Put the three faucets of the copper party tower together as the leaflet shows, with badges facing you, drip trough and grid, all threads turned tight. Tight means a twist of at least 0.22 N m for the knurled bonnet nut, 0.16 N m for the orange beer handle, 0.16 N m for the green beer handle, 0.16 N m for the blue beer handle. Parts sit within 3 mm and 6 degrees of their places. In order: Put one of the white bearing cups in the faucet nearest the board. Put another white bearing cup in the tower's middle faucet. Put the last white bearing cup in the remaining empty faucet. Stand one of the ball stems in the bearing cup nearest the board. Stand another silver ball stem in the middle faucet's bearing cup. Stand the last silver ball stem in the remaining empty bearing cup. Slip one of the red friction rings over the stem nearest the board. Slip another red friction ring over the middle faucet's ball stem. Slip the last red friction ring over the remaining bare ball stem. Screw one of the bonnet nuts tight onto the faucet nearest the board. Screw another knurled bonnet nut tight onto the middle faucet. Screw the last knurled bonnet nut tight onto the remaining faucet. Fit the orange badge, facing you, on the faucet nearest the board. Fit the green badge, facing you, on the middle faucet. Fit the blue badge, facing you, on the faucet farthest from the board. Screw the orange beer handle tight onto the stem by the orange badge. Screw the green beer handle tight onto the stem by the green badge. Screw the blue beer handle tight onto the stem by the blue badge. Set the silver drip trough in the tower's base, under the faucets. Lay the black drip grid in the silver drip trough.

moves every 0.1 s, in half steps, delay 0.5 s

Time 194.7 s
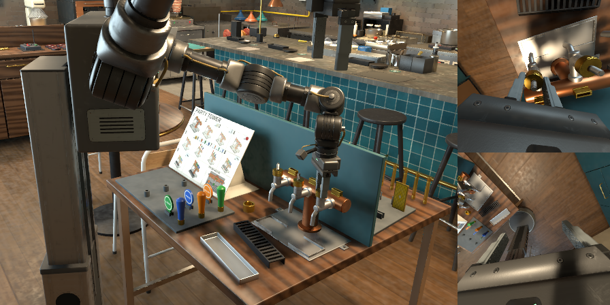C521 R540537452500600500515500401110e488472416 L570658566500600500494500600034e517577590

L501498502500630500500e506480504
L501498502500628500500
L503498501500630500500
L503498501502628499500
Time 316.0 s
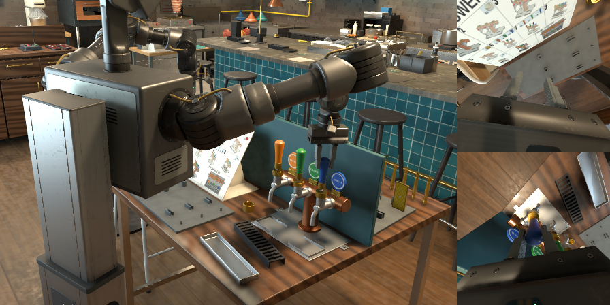C521 R570635566500600500400500500030e571549507 L457632682500600500490500400044e402547658

R501500502498628501500e497492505
R501500502498628501500
R503500501498630501500e501506504
R503500501498630501500e499498503
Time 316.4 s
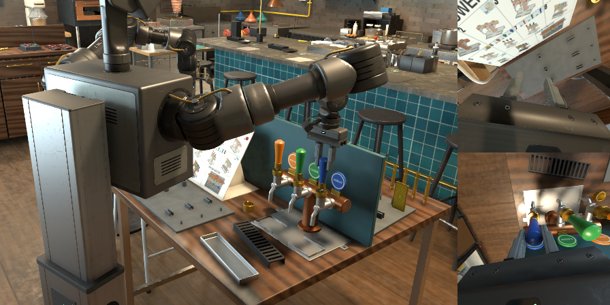C521 R570635566500600500429500571030e572549507 L457632682500600500490500400044e402547658

R503500501498630501500e497492503
R502500499498630501500
R502500499498630501500e503506501
R504500499498630501500e501502502
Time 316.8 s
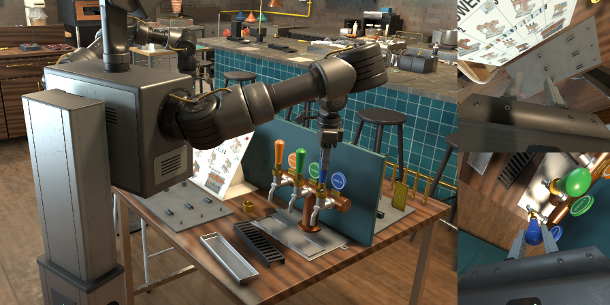C521 R570635566500600500521500598030e572549507 L456632682500600500490500400044e402547658

R502500499500630500500e497492503
R502502499500622500510
R502502499498580501509
R502502499499534503500
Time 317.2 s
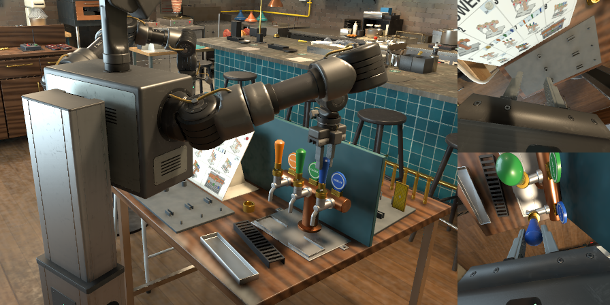C521 R570635566500600500584500554030e572549508 L456632682500600500490500400044e402547658

hold
R499500498502492499500e497492497
R497498499502450499500
R498498501500404500500
